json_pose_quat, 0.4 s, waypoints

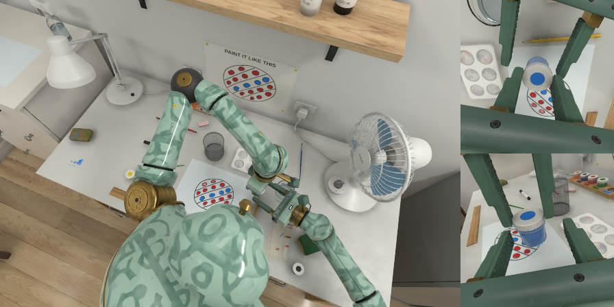R 419 119 880, -22 96 -17, 97 23 1, 64. L 410 131 909, -1 0 -100, -96 -26 1, 37. Base. Camera 156 -31 1700, 29 36 -89, 79 -61 1
{"right": {"position": [0.419, 0.119, 0.880], "rotation": [0.502, -0.473, -0.602, -0.402], "gripper": 0.064}, "left": {"position": [0.410, 0.131, 0.909], "rotation": [0.002, 0.795, -0.607, -0.006], "gripper": 0.037}, "base": [0.000, 0.000, 0.000]}

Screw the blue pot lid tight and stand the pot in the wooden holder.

{"right": {"position": [0.412, 0.126, 0.876], "rotation": [0.504, -0.471, -0.604, -0.399], "gripper": 0.030}, "left": {"position": [0.411, 0.130, 0.909], "rotation": [0.002, 0.795, -0.606, -0.004], "gripper": 0.027}}
